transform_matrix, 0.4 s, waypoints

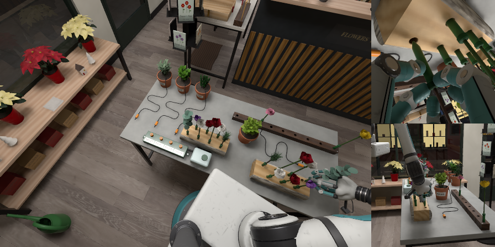R 468 -223 148, 10 70 -71, 8 70 71, 41, tips 0 -29 147, 12 -3 143, 17 23 147, -17 23 147, -12 -2 143. Base. Camera -4 220 994, 39 27 -88, 56 -83 0
matrix: -0.992 0.079 0.095 0.468 0.123 0.702 0.701 -0.223 -0.012 0.708 -0.706 0.148; gripper: 0.041; thumb: 0.000 -0.029 0.147; index: 0.012 -0.003 0.143; middle: 0.017 0.023 0.147; ring: -0.017 0.023 0.147; little: -0.012 -0.002 0.143
base: 0.000 0.000 0.000

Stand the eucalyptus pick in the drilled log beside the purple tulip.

matrix: -0.992 0.081 0.094 0.474 0.123 0.697 0.707 -0.212 -0.008 0.713 -0.701 0.123; gripper: 0.040; index: 0.004 -0.002 0.138; little: -0.004 -0.002 0.139
